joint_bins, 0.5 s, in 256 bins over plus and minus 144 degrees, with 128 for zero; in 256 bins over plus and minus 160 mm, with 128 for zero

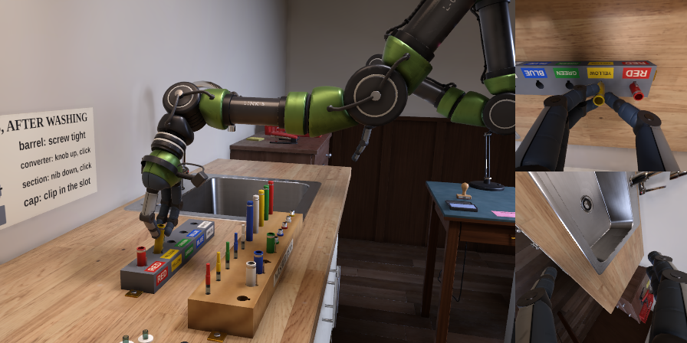R joints 20 -22 137 0 -109 2, 392 -338 201, 67 -27 -70, 64 -26 72, 126, tips 0 -75 146, 12 74 147, -12 74 147. L joints 3 27 64 -36 -81 -92, 660 309 87, 12 -6 -99, 7 100 -6, 5, tips 0 12 145, 12 -11 147, -12 -9 146. Torso joints 830. Base. Camera 260 1032 365, 27 -94 -20, -96 -28 2

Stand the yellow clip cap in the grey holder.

128 128 128 128 128 128 255 128 128 128 128 128 128 128 128 128 128 132 121 127 128 128 0 128 128 128 128 128 128 128 128 128 128 128 128 128
